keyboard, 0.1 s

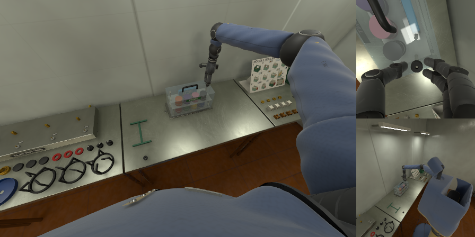R 235 664 836, 0 100 -1, 12 1 99, 35, tips 0 -30 176, 15 28 178, -15 28 178. Base. Head -2 54. Camera 883, 0 81 58, 100 0 0

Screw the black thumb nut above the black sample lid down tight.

> d1 q11
